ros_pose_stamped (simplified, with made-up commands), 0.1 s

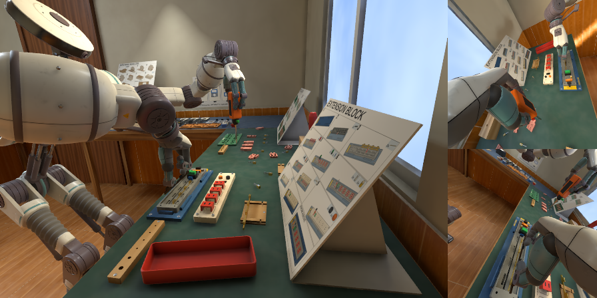R 638 -93 66, -1 2 -100, -5 100 2, 28, tips 24 25 134, 25 91 135, 9 56 80. L 703 288 240, -1 0 -100, -64 77 1, 36, tips 22 -29 153, 29 -85 155, 6 -86 154. Base. Camera 975 -629 329, -32 90 -28, 95 32 -6
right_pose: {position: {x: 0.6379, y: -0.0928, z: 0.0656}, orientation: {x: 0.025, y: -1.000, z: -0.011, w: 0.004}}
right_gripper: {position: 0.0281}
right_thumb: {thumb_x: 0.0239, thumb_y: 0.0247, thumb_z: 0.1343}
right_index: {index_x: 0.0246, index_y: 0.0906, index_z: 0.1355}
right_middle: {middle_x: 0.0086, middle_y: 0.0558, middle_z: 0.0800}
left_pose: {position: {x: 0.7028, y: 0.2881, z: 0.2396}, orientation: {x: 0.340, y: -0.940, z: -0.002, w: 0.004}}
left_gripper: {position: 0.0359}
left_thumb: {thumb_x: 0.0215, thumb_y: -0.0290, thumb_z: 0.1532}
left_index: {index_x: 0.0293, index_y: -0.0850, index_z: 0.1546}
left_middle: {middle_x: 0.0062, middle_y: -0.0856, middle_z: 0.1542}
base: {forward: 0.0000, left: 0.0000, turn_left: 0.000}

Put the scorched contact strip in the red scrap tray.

right_pose: {position: {x: 0.6553, y: -0.1162, z: 0.0676}, orientation: {x: -0.040, y: -0.999, z: -0.011, w: 0.003}}
right_gripper: {position: 0.0127}
right_thumb: {thumb_x: 0.0243, thumb_y: 0.0337, thumb_z: 0.1320}
right_index: {index_x: 0.0256, index_y: 0.0808, index_z: 0.1325}
right_middle: {middle_x: 0.0086, middle_y: 0.0558, middle_z: 0.0798}
left_pose: {position: {x: 0.7027, y: 0.2882, z: 0.2418}, orientation: {x: 0.341, y: -0.940, z: -0.002, w: 0.003}}
left_gripper: {position: 0.0210}
left_thumb: {thumb_x: 0.0237, thumb_y: -0.0599, thumb_z: 0.1442}
left_index: {index_x: 0.0292, index_y: -0.0657, index_z: 0.1493}
left_middle: {middle_x: 0.0067, middle_y: -0.0744, middle_z: 0.1502}
base: {forward: -0.0001, left: 0.0001, turn_left: 0.000}
